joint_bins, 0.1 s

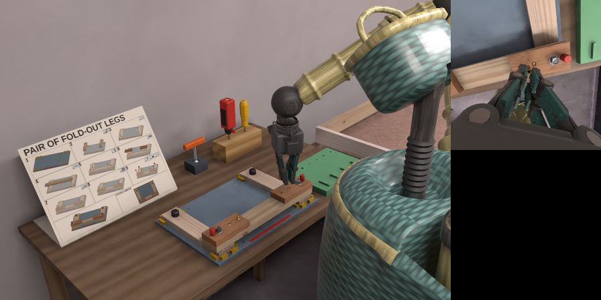R joints 142 34 44 127 121 60 86, 563 -117 132, 0 -1 -100, -33 -95 0, 8. Torso joints 504. Camera -418 644 862, 77 -44 -46, -52 -85 -5

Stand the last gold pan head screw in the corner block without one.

127 126 128 129 127 126 131 11 128
